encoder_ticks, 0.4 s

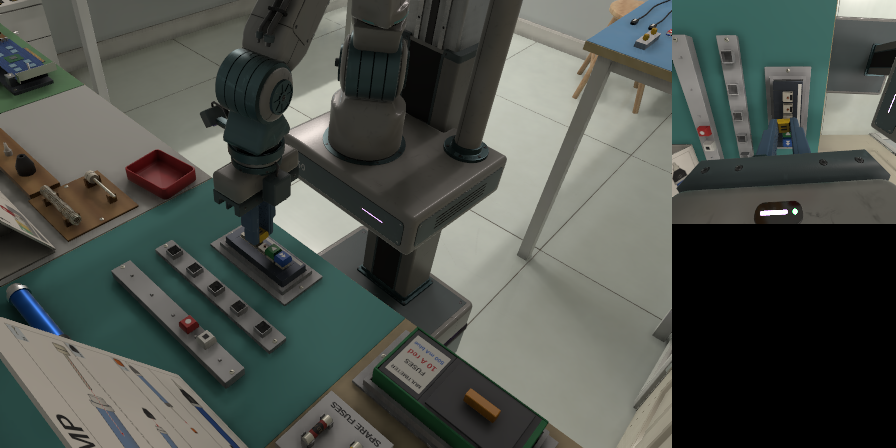R joints -40 14 -21 121 7 46 97, 433 139 67, 0 0 -100, -99 -13 0, 17. Torso joints 414. Camera 783 598 610, -55 -49 -67, -71 70 7
1598,2203,1804,3429,2124,2572,3148,17,414

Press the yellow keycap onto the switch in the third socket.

1584,2203,1801,3447,2125,2554,3203,7,414
